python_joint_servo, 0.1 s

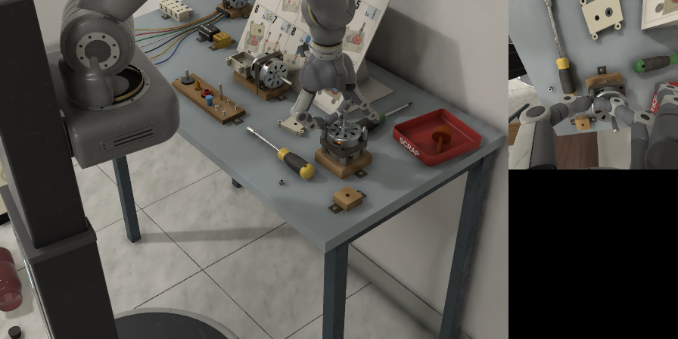R joints 19 39 20 121 -38 28 21, 507 -10 100, 0 0 -100, 100 -5 0, 3, tips 0 -16 158, 30 110 168, 0 10 160, -30 108 170. Torso joints 857. Camera -217 -1133 1046, 34 70 -62, 88 -47 -4
arm.servo_j([0.327, 0.682, 0.343, 2.114, -0.657, 0.494, 0.363])
arm.gripper.move(0.003)
arm.move_thumb(0.000, -0.016, 0.158)
arm.move_index(0.030, 0.110, 0.168)
arm.move_middle(0.000, 0.010, 0.160)
arm.move_ring(-0.030, 0.108, 0.170)
torso.move(0.857)

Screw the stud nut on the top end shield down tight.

arm.servo_j([0.371, 0.695, 0.396, 2.115, -0.739, 0.512, 0.146])
arm.gripper.move(0.008)
arm.move_thumb(0.000, -0.019, 0.158)
arm.move_index(0.030, 0.111, 0.167)
arm.move_middle(0.000, 0.013, 0.160)
arm.move_ring(-0.030, 0.112, 0.167)
